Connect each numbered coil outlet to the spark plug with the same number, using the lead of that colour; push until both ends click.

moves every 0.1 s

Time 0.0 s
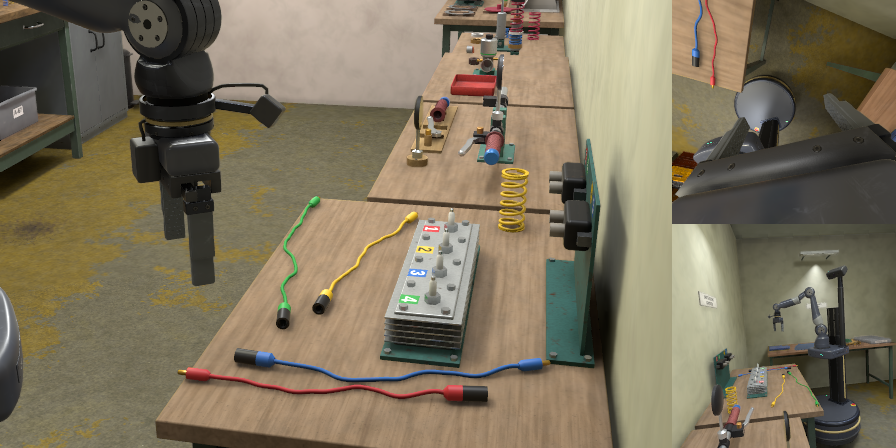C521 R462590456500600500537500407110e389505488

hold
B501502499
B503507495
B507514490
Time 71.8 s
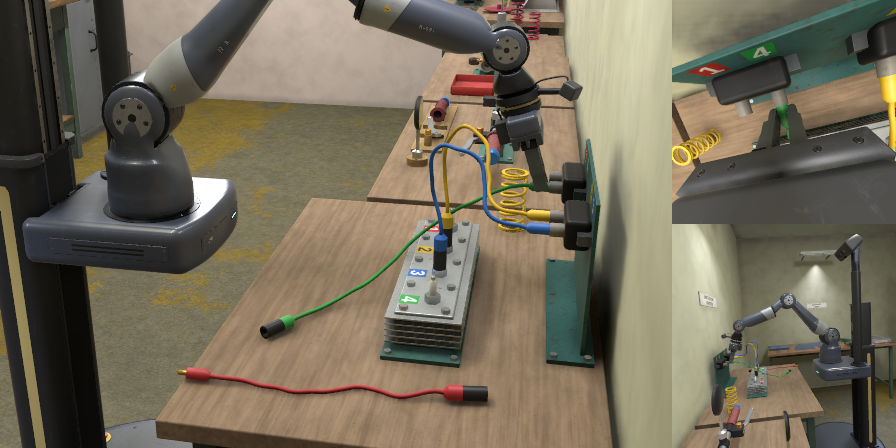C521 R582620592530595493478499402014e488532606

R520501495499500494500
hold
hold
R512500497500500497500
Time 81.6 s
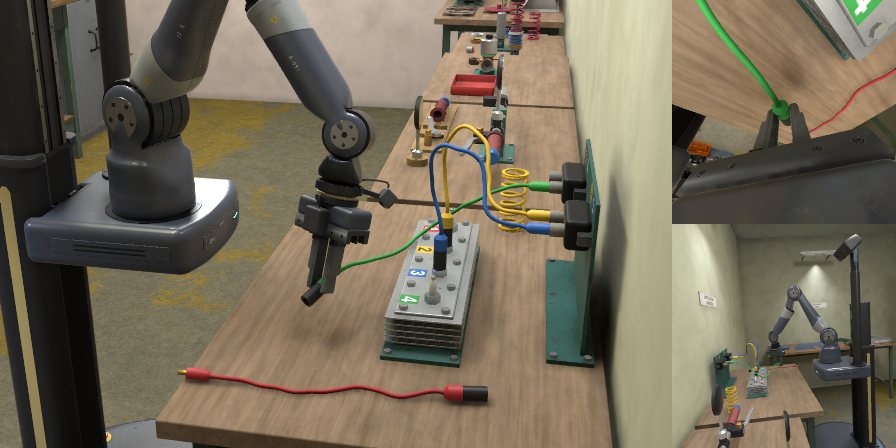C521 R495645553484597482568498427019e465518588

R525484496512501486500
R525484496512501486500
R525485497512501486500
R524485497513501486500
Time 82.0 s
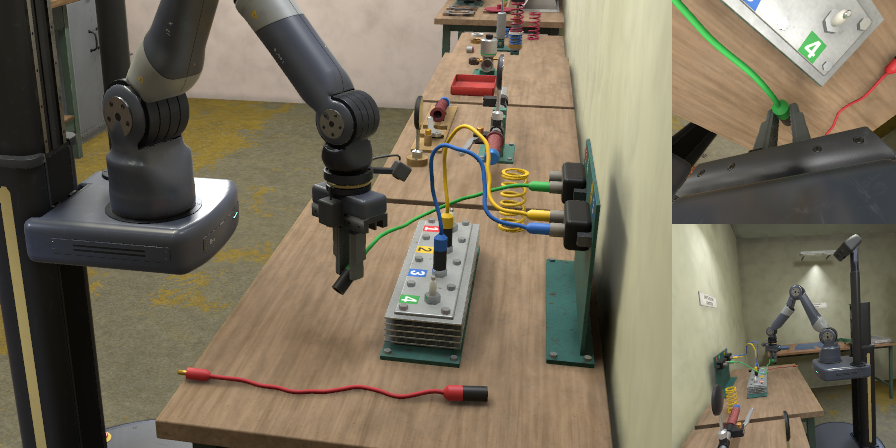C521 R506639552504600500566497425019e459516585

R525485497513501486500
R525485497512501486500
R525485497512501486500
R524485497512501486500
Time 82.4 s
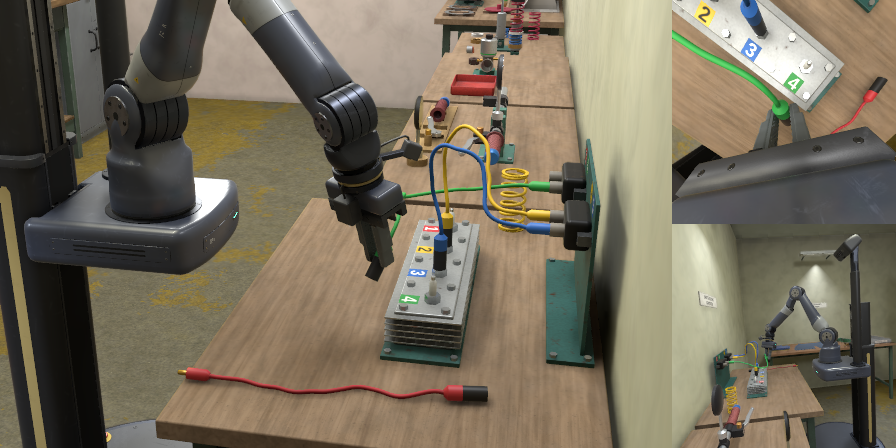C521 R517632550525595518565497424019e458517580

R524486497512502486500
R523487497513502486500
R521490499513501486500
R519495500512501486500
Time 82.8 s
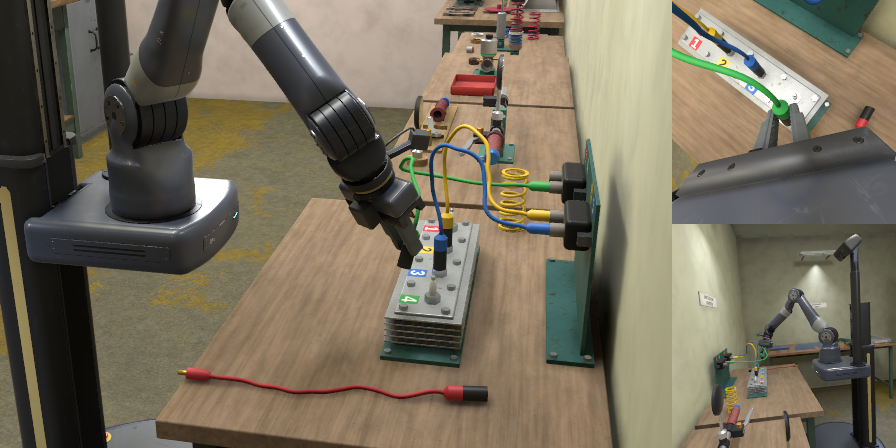C521 R527627549544583534563498422019e459521574

R517499502512501486500
R514502503512501487500
R511503503510501489500
R509503502507501491500
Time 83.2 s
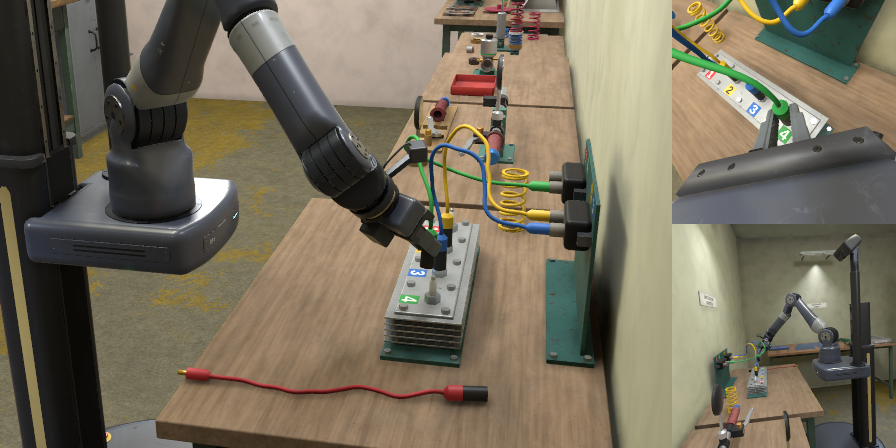C521 R534627549559567546561500421019e461527567

R505502501504501494500
R502501501503500497500
hold
R500499501500500500500
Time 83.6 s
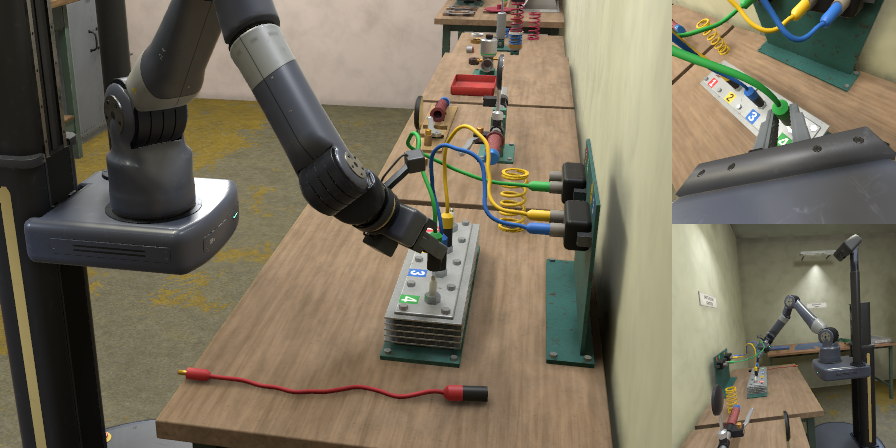C521 R535628550563561548561500421019e462530564

hold
R499499501
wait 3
R499499501
hold
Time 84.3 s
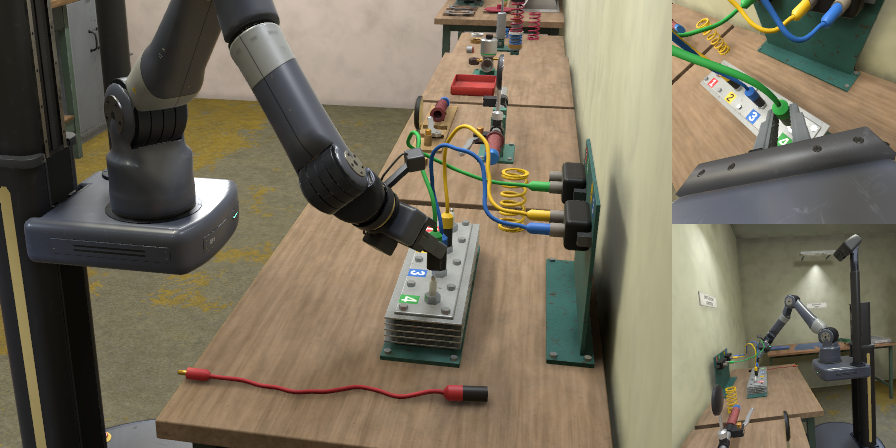C521 R535628550563561548561500421019e462529565

hold
R500503500
R500506500
R500510500
R500513500
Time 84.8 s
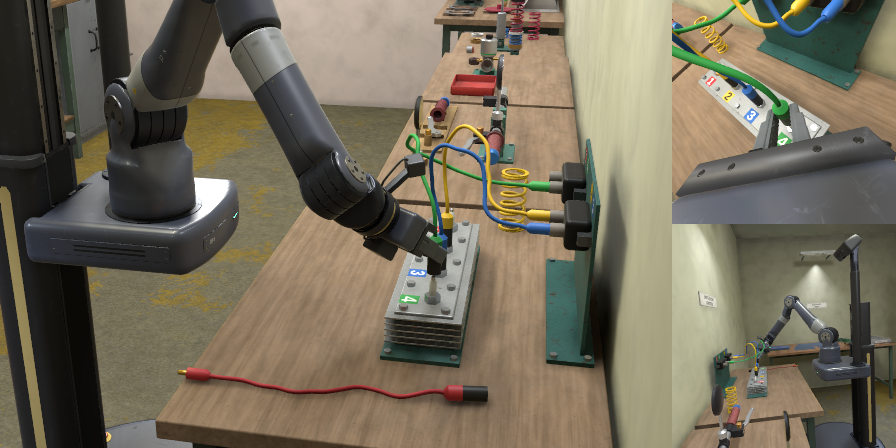C521 R535631550563561548561500421019e463531564

R499514500
R499513500499501501500
R499514501
R500515501
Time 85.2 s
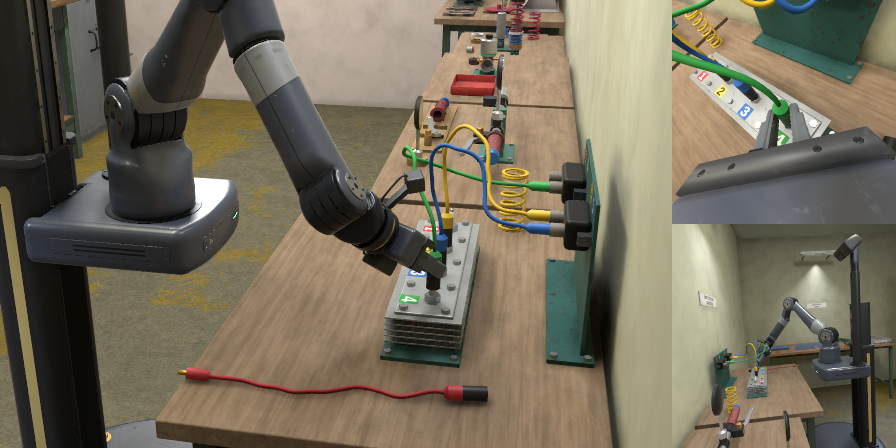C521 R535636549563562547560500420019e465534562

R500516501499500501500
R500518501499500502500
R501517502498500503500
R501519502
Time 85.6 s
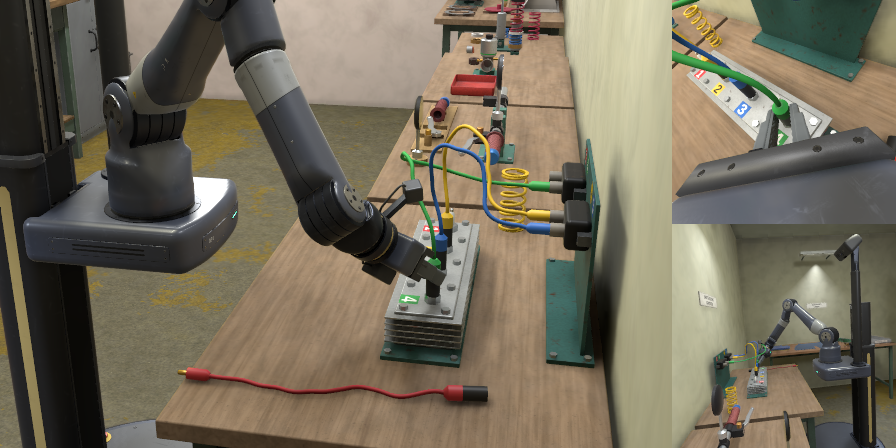C521 R535639549563561548561500420019e466536560

hold
hold
R500511502498500502500
R500504501500500500500
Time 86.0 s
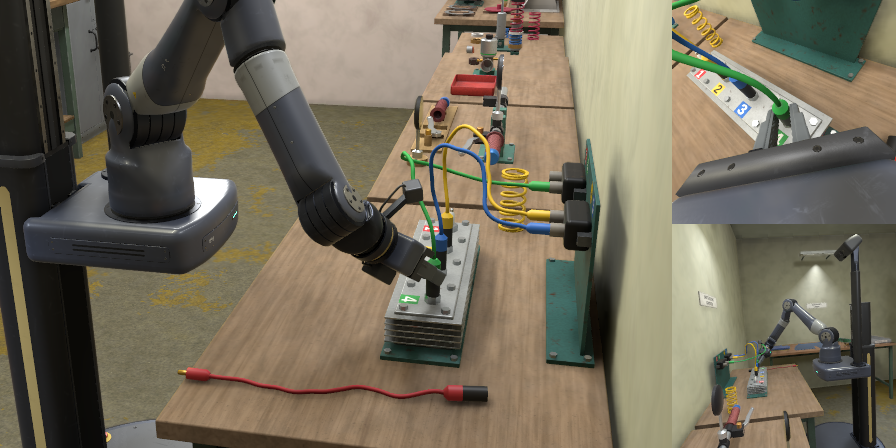C521 R535639549563561548561500420019e466536560

R500501501
R499499501
R499498501
hold
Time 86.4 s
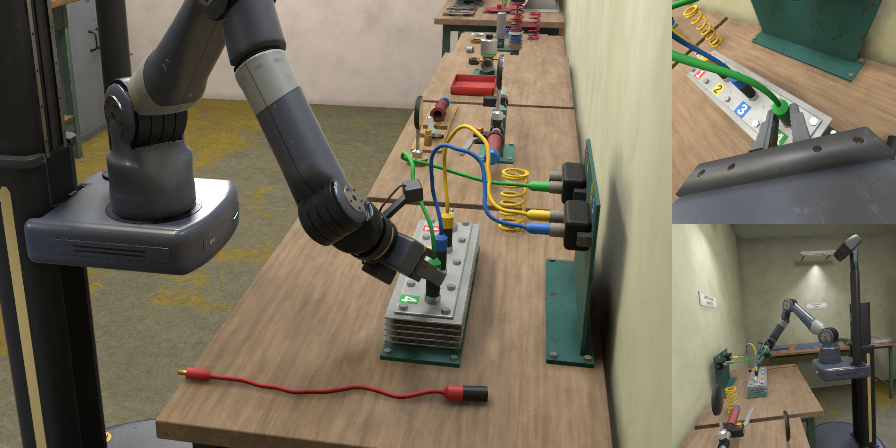C521 R535639549563561548560500420019e465535560

hold
R499498501500500500512
hold
hold
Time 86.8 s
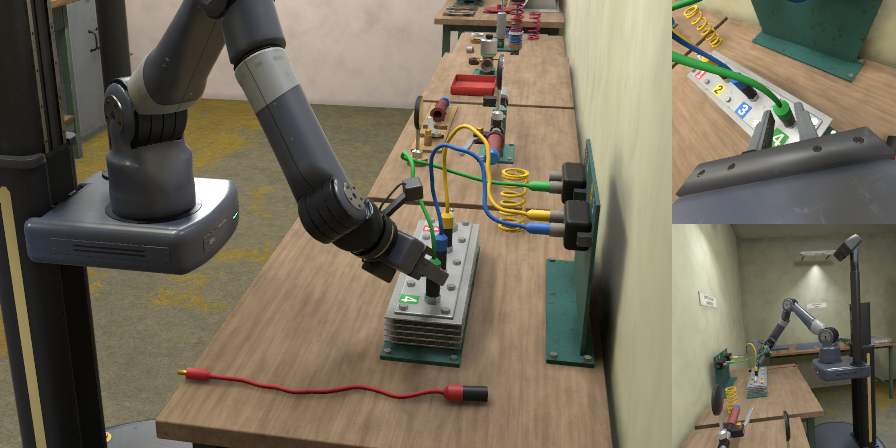C521 R535638550563561548560500420031e465535560

hold
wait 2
R498499498
R494497496
R487495491
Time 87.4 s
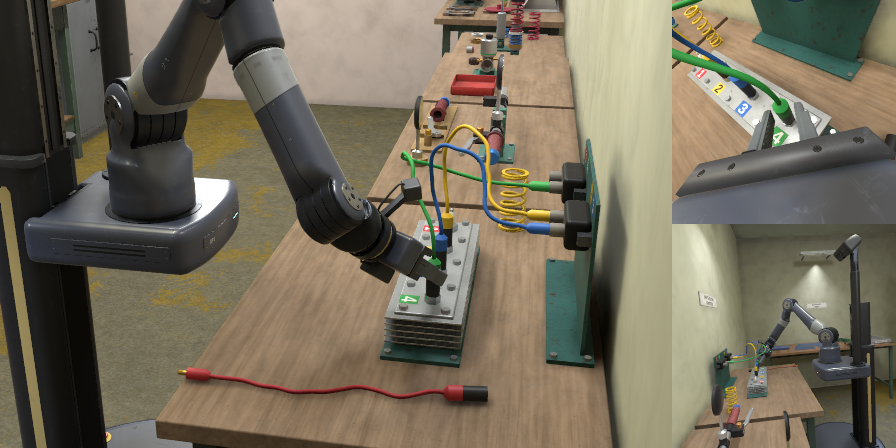C521 R534638549563561548560500420031e464535560

R481492487501501501500
R478492486503503504500
R478494487505505506500
R482498491507507509500
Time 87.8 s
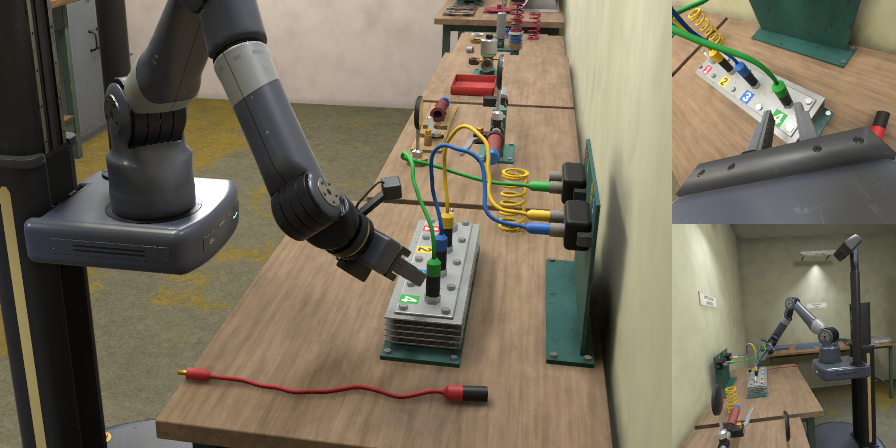C521 R525635543562562548557506418031e459533558

R486501494508508512503
R488503497509509513500
R488503498509510514500
R488503498509510514500
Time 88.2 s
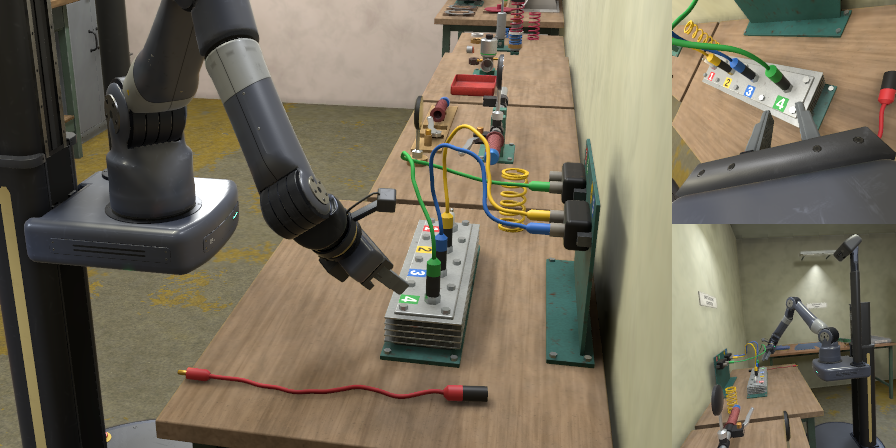C521 R520636541556567548542527413034e457532558

R488502497508510514500
R489502497508511514500
R489502498507512513500
R488503498507512513500
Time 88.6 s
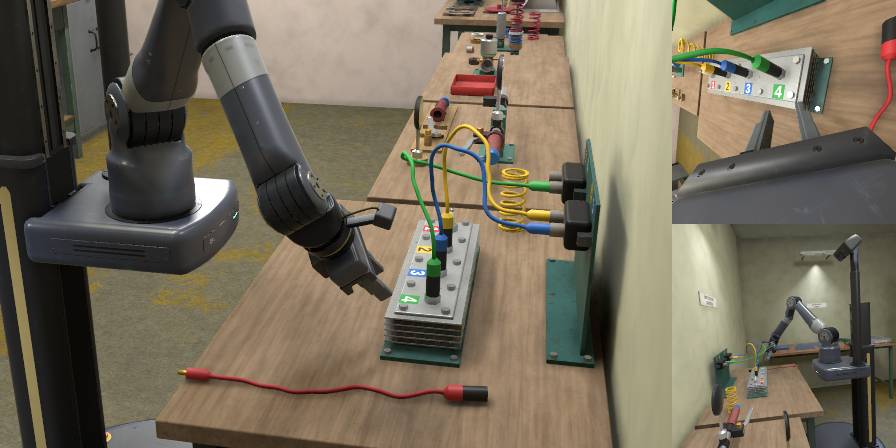C521 R515637540550572548520544412034e456531558

R488503498507511513500
R489503497507512514500
R489502498507512514500
R488502498506512513500
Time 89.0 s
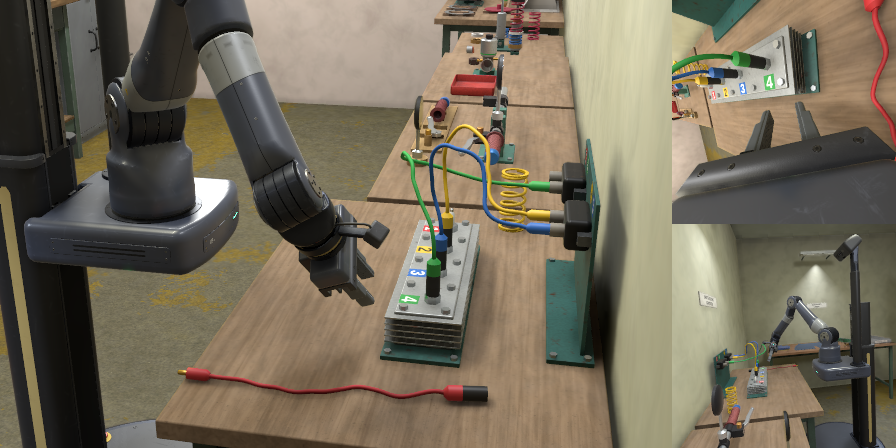C521 R510638538544576547494555417034e455531558

R488503497506512513500
R488503497505512513500
R489503498505513513500
R489502498505513513500
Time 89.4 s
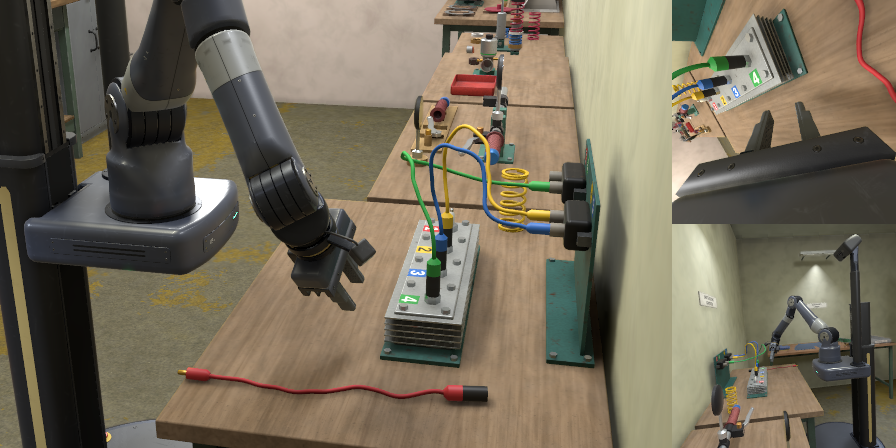C521 R505640537537580546468558425034e454530558

R488502498504513513500
R488502497504513513500
R488503497504514513500
R489503497503514513500
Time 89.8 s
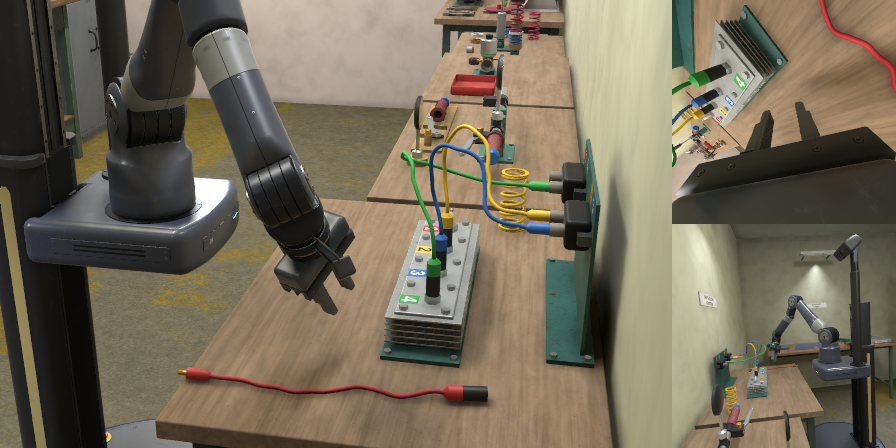C521 R500641536530584545443554438034e453530558

R489502498503514513500
R488502498503514513500
R488502497502514513500
R488502497502514512500
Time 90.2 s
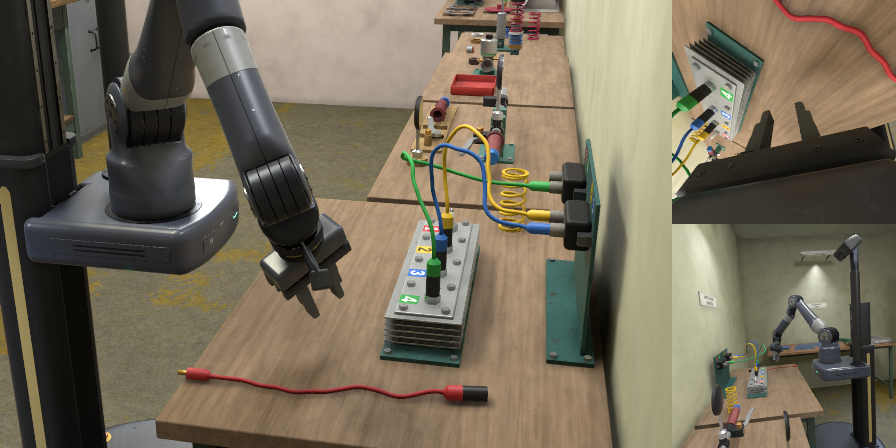C521 R495642535523587543422543455034e453529559

R489502498502514512500
R488503498501515512500
R488503497500515512500
R488502497500515512500
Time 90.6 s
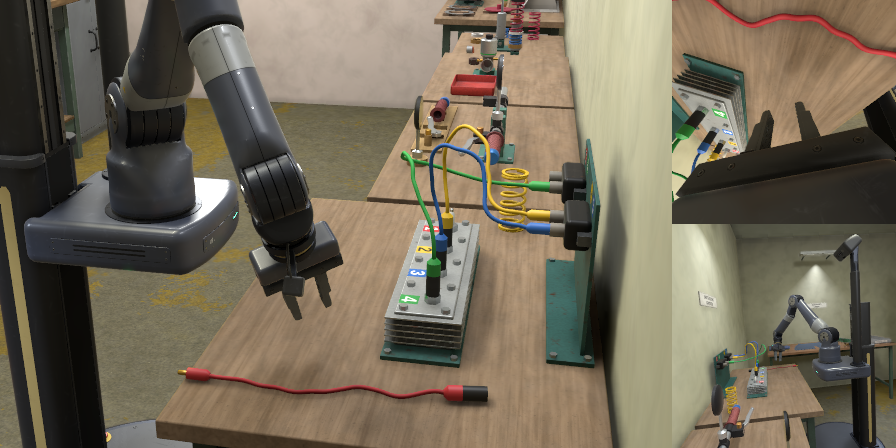C521 R490644533516590540407528475034e452529559

R489502498501515512500
R488502498500515512500
R488502497499515512500
R488502497499515511500
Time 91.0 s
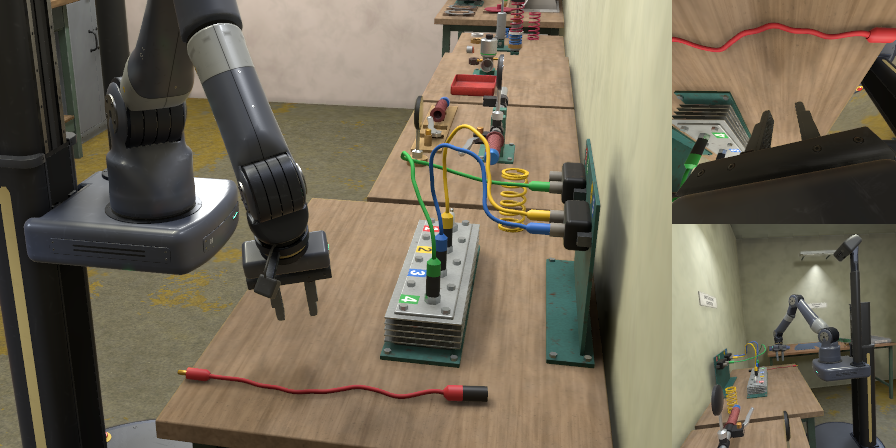C521 R485645532509592538401511497034e452528559

R489503497499515511500
R489502497499516511500
R489502497498516511500
R488502497497516511500
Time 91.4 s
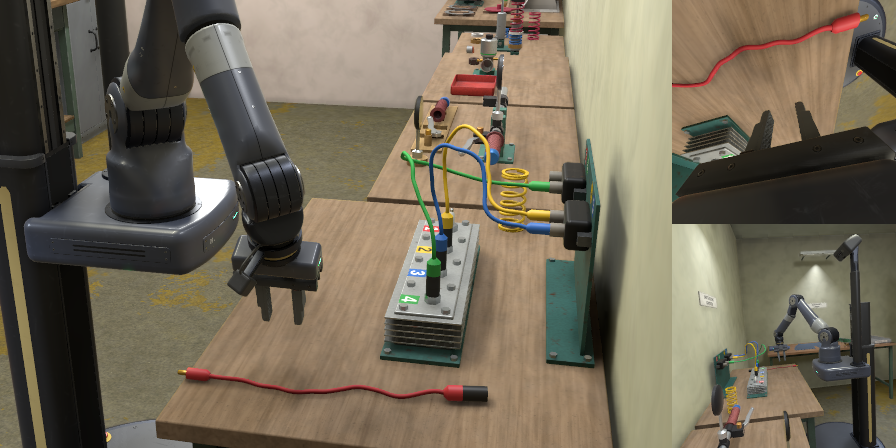C521 R480646530502594535402495521034e451528559

R488502497497516511500
R489502497497516510500
R489502498497515510500
R488502498497516510500
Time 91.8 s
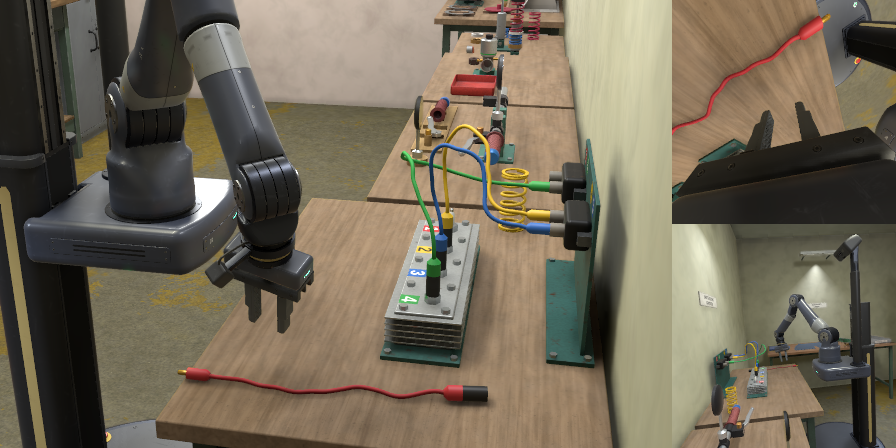C521 R475647529495595531412481544034e451528559

R488502497496516510500
R488502497495516510500
R489502497495516509500
R489501497495516509500
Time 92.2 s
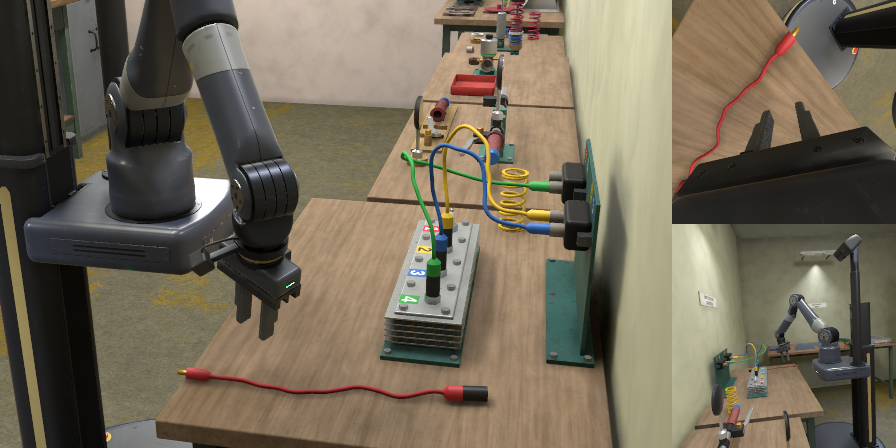C521 R471648528489596527429473565034e451528559

R488501497495516509500
R488502497494516509500
R489502497494516508500
R489502497494516508500
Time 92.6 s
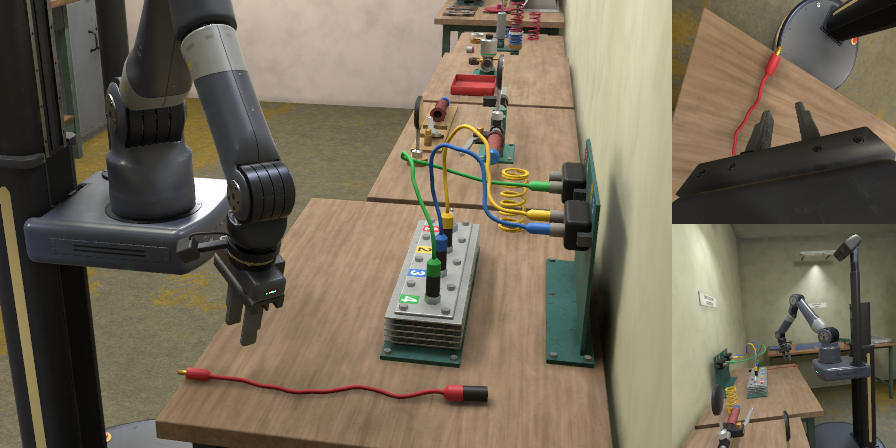C521 R466649526482596523451471582034e451527559

R488502497493516508500
R488502497493516508500
R489501497493516508500
R489502497493516508500
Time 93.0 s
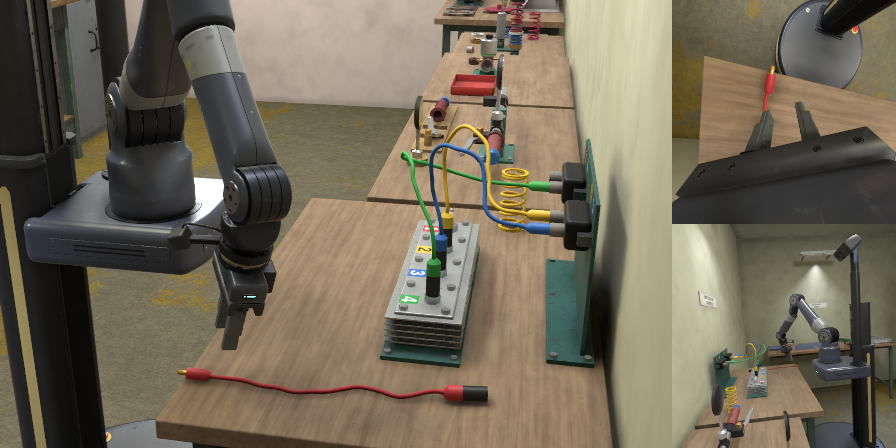C521 R461650525476595519476475594034e450527559

R489502497493515507500
R493501498495509504500
hold
hold
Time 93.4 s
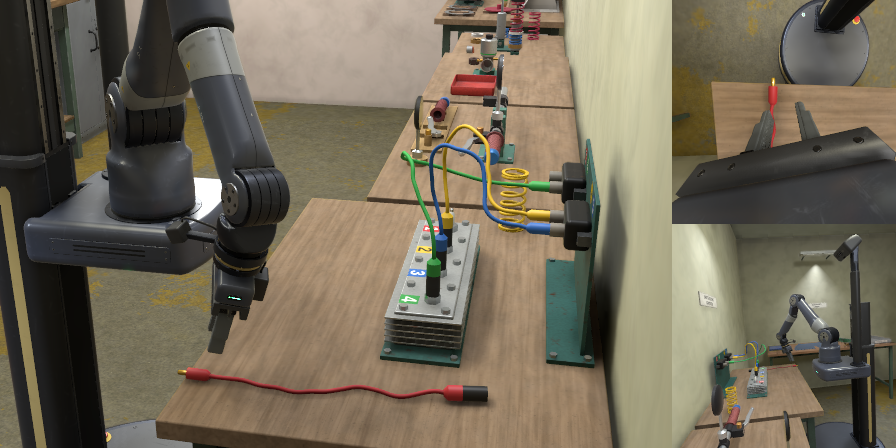C521 R458651524472595516491481598034e450528559

R500499500500500500500
hold
R497500500498504501500
R492501498495510504500
R490501497492514506500
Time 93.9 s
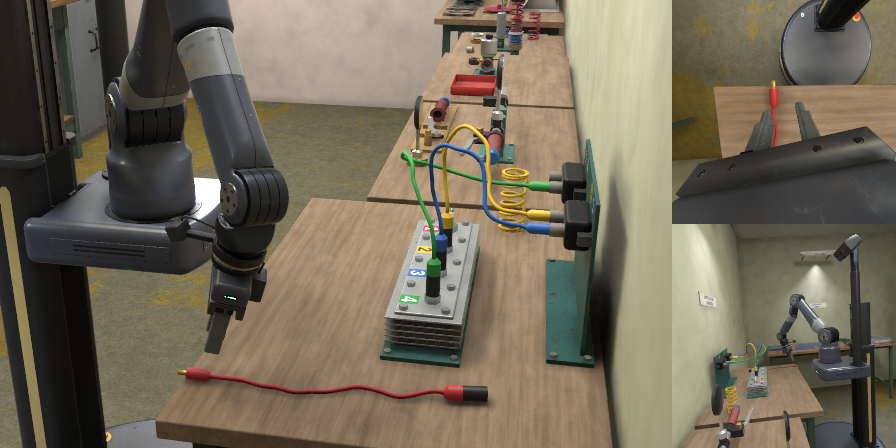C521 R456651523471594515498484599034e450528559

R489502497491516506500
R490502498492515505500
R491501498493512505500
R493500498494509504500
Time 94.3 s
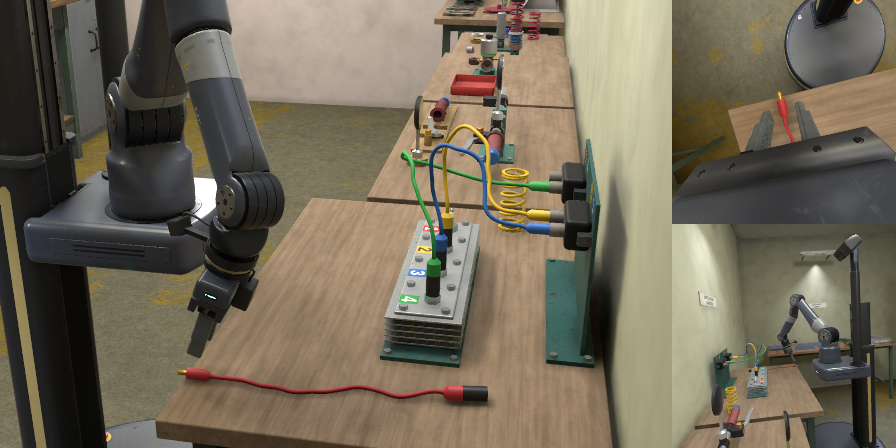C521 R452652522465593510521497598034e450528558

R496500499496505502500
R498500500498502501500
hold
hold
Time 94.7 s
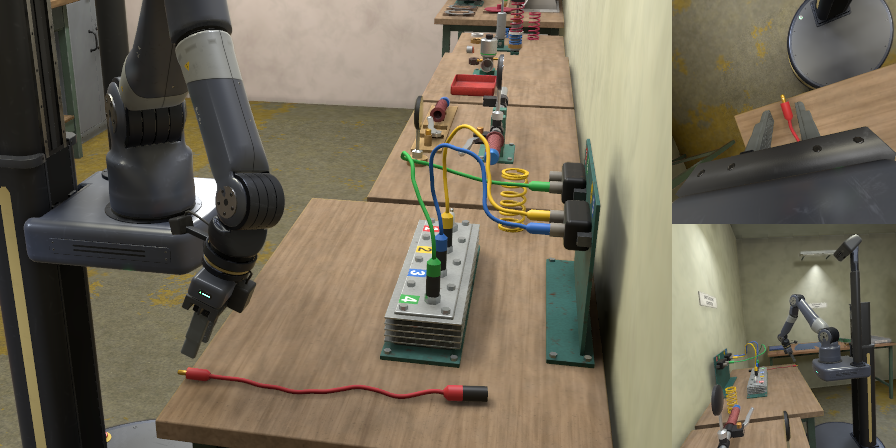C521 R451652522464593509526501597034e450528558

R500506501501499500500
R501513500
R501521500501499500500
R501524500500499500500
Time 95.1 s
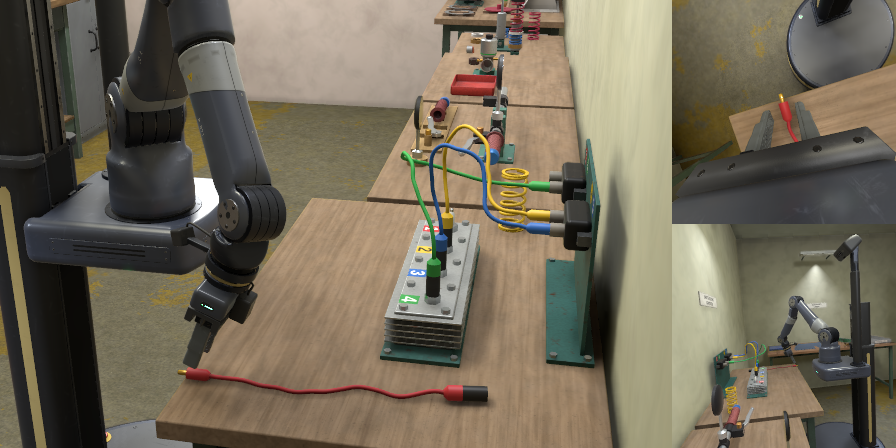C521 R451657522464593509524500597034e452531555

R501520500500499500500
R500512500
hold
hold
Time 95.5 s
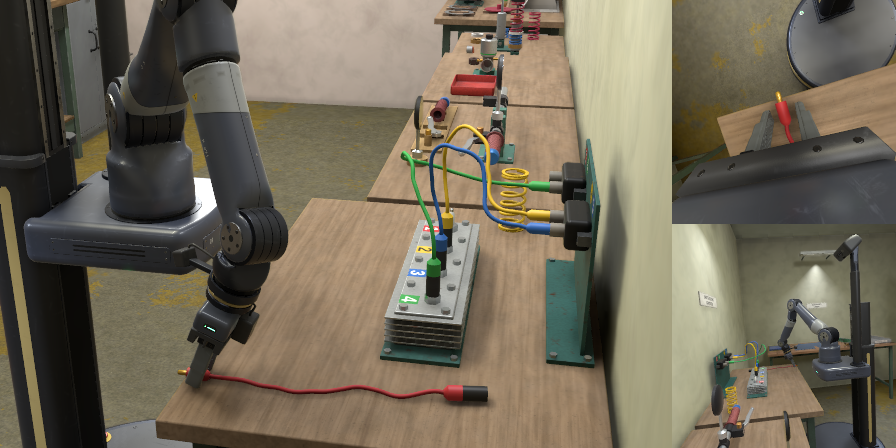C521 R452663521463593509524500597034e453535552

R500499501500500500466
R500500501
hold
hold
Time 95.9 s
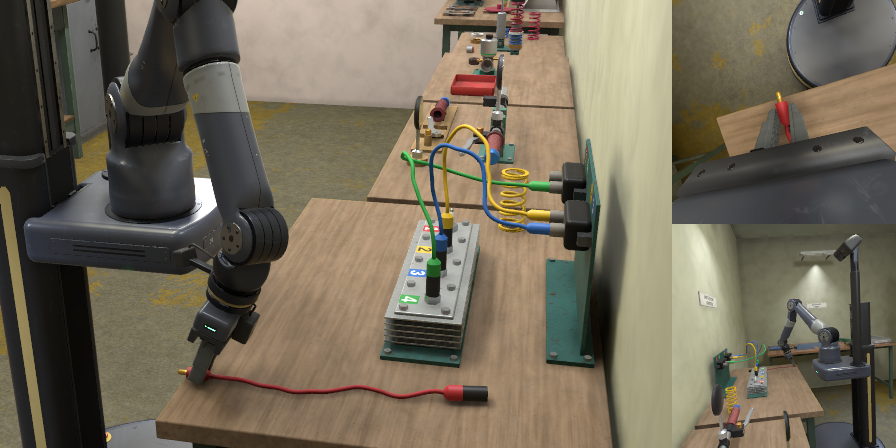C521 R452663522463593509524500597015e453535552

hold
hold
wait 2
R500497500
R500493500
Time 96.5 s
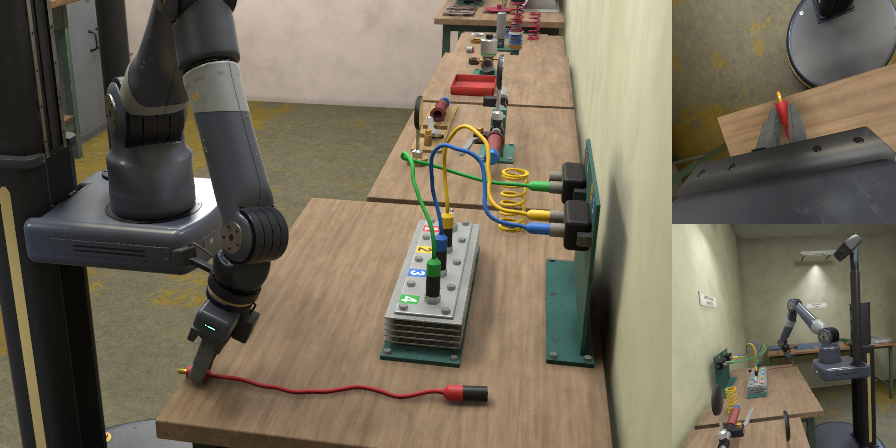C521 R452662521463593509524500597014e453535553

R499484500500499500500
R499475500500497499500
R500463498500493498500
R501454497501490498500
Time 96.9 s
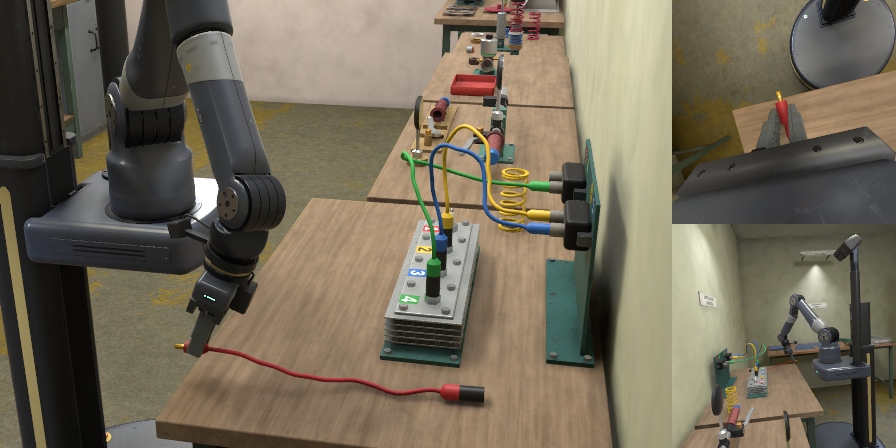C521 R452650521465593507516499599014e450528558

R501448496502486497500
R500447496502484497500
R500445495502483497500
R501445494502482497500
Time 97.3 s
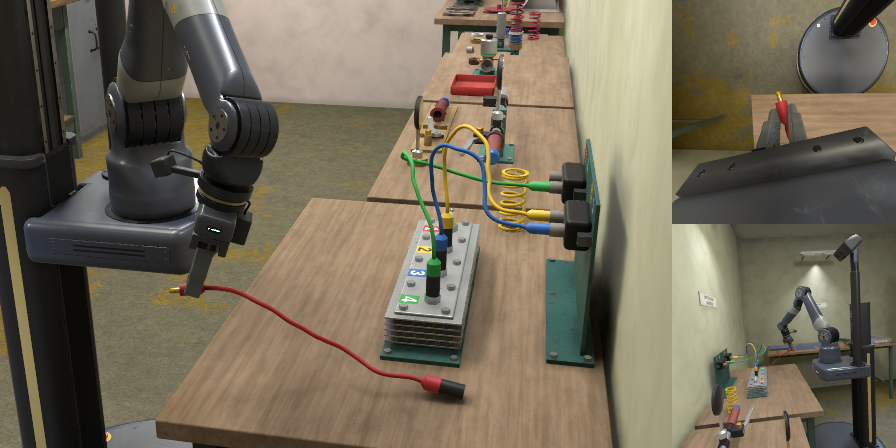C521 R452626519468595501492496600014e443516572

R501445494502483497500
R500446495502483497500
R500445495502482497500
R501448496501483497500
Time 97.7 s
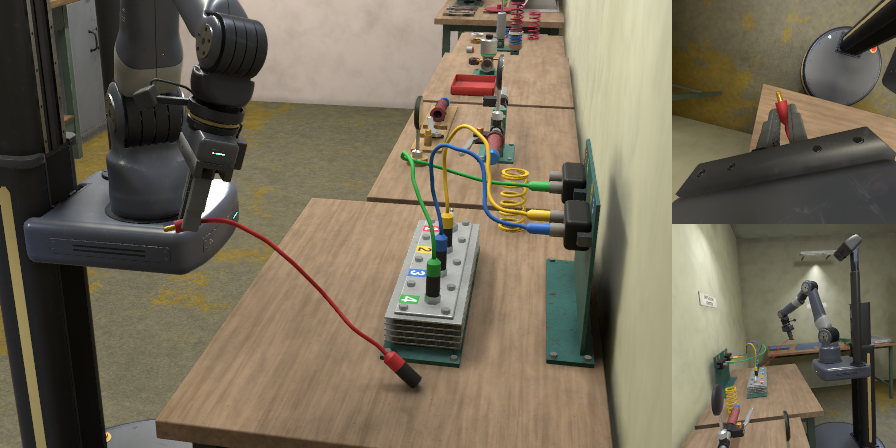C521 R452603516473596496466495594014e436508585

R504453502501483498500
R508459511502482498500
R514471523502482498500
R520482535501482498500
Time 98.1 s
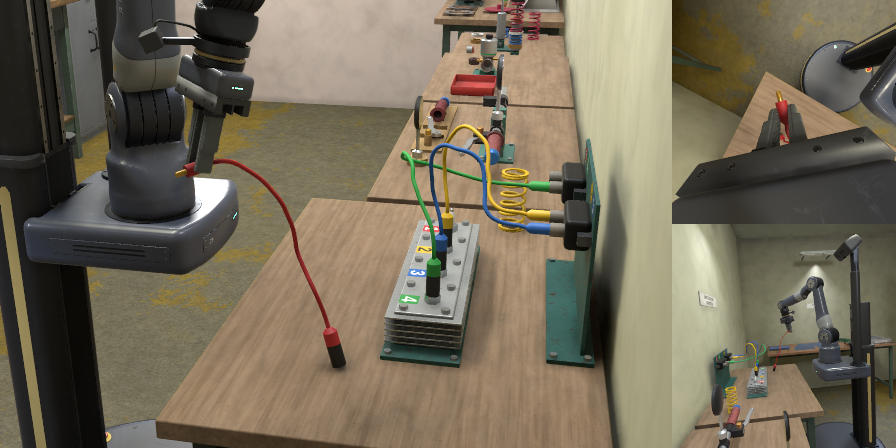C521 R457588523478597491442495581014e431504596

R523490544501483498500
R525493547501483497500
R526494548502482497500
R526494549502482497500
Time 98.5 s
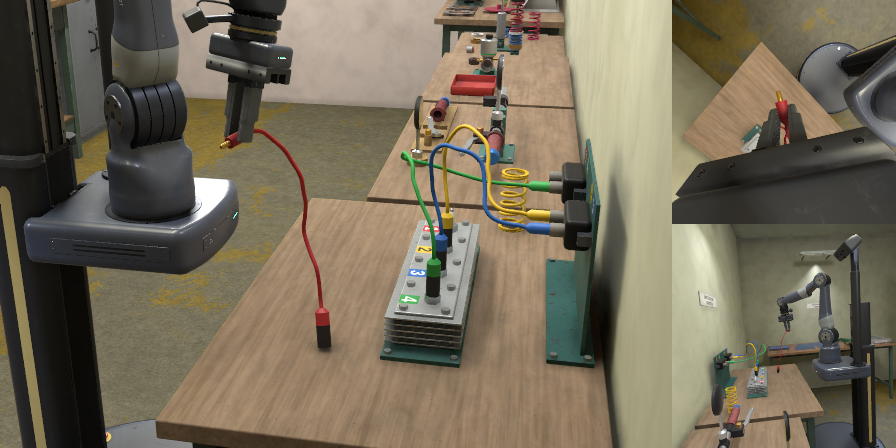C521 R468584543484598486422496563014e425502610

R526495548501483498500
R526494548501483498500
R526494548501483498500
R526495548501483498500
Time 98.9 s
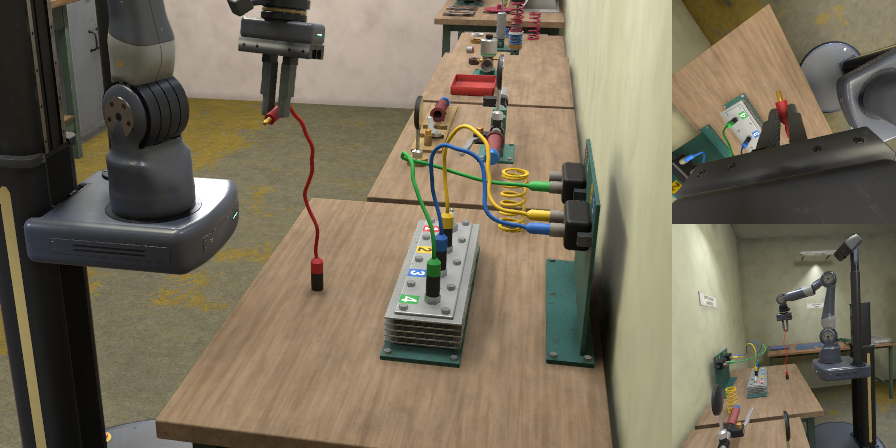C521 R479582564491598483408498540014e418502618

R526495548501482498500
R527494548501482497500
R527495547501482498500
R529496545501483498500
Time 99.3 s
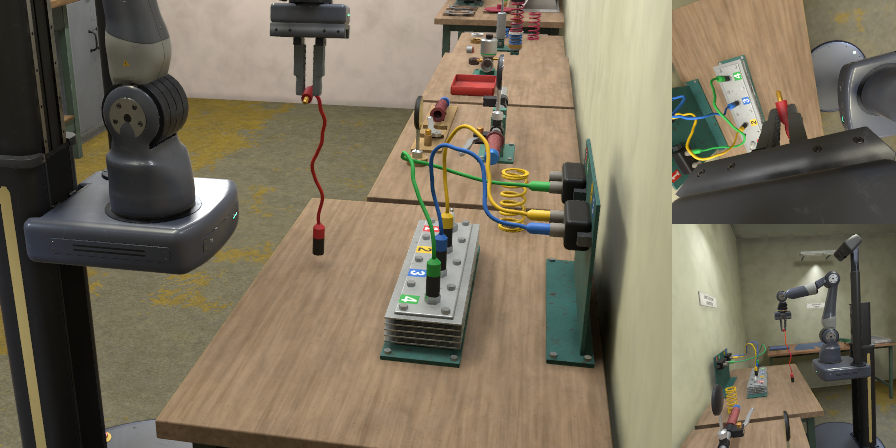C521 R491579585498598482401500514014e413502618

R533498541500483498500
R537500538500483498500
R541504534500482498500
R545506530500482498500
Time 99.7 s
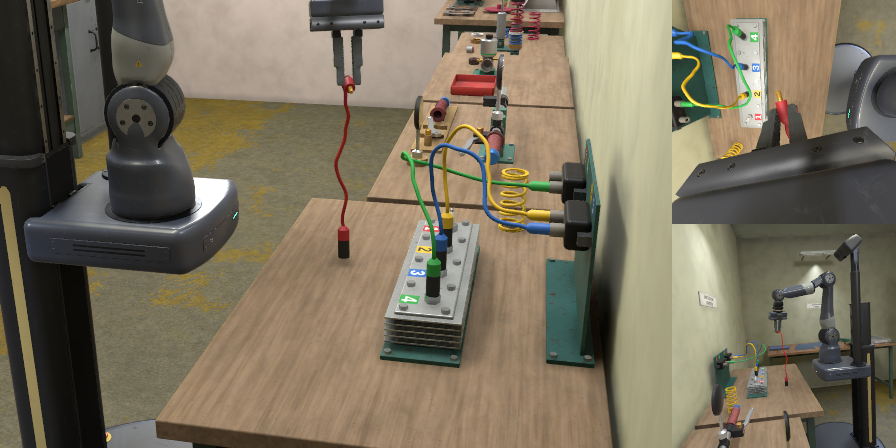C521 R507580600505598481401503487014e421502615

R546506529500483498500
R547506529499482498500
R546506529499482497500
R547507528499482497500
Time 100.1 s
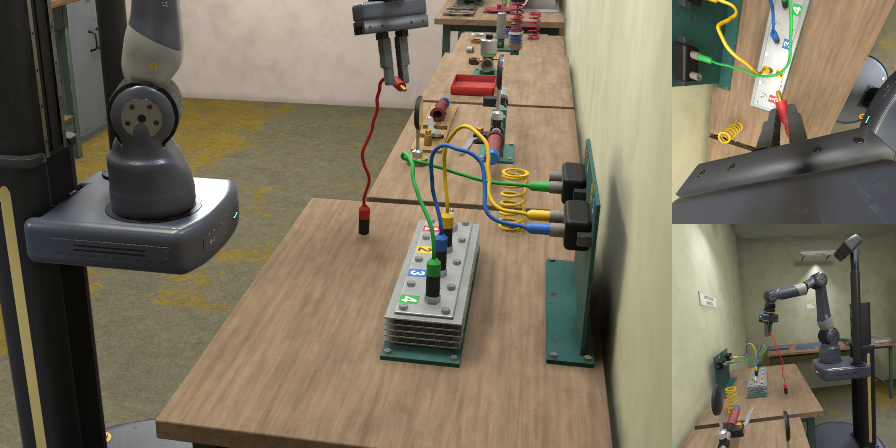C521 R527582613513597482408505461014e436503616

R546507528499483498500
R546507527499483498500
R544509522498482498500
R542514515498482497500
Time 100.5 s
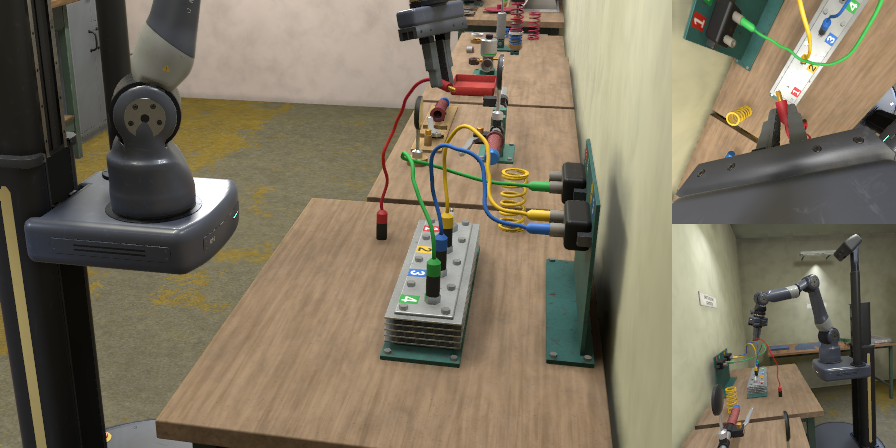C521 R546586624520597483421505438014e452508620

R538522503498483497500
R535528491498482497500
R533533481498482498500
R531537476498483498500
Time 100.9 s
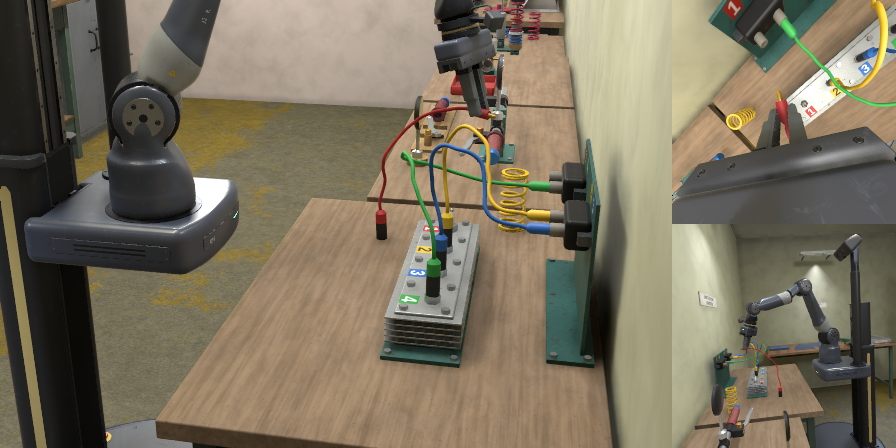C521 R562599620526595486441505420014e466514620

R529537475498483497500
R527535476497482497500
R524530479497483497500
R520525482497484497500
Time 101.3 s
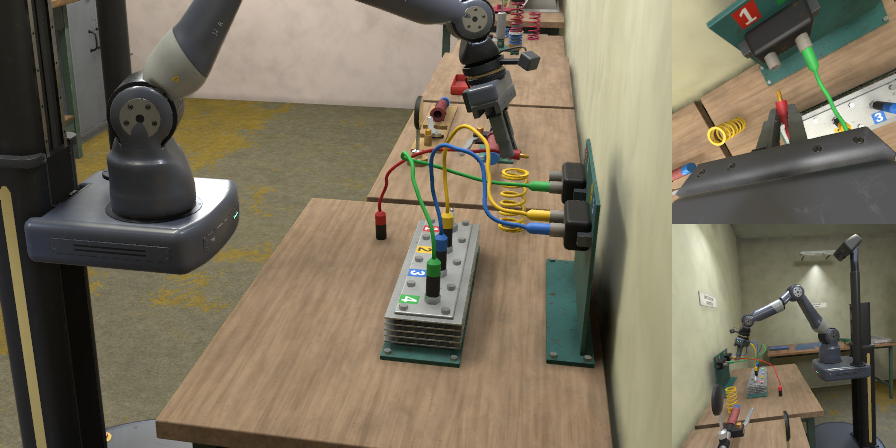C521 R573613611533594490463503407014e477521616

R515519485497486497500
R510514489498489497500
R505508493499493498500
R502504496499496499500
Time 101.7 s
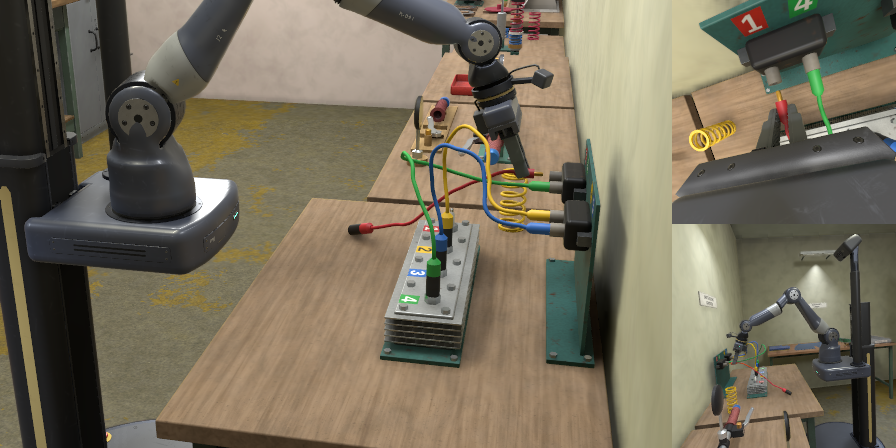C521 R578619606537592493478501403014e481525613

hold
hold
hold
hold
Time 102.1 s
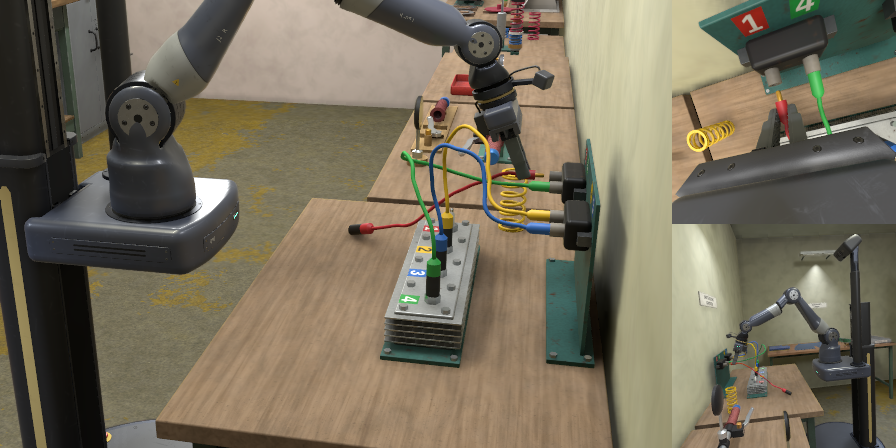C521 R578619606538592492478501402014e482525613

hold
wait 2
R502499499500500501500
R506500498
R510501497
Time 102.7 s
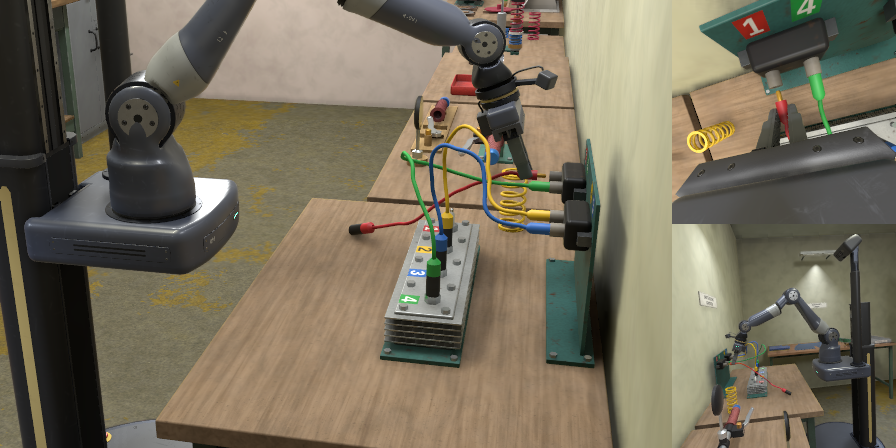C521 R579619606537593492478500402014e483526613

R512500497
R513500497500500499500
R514500496499500498500
R513500496499500497500
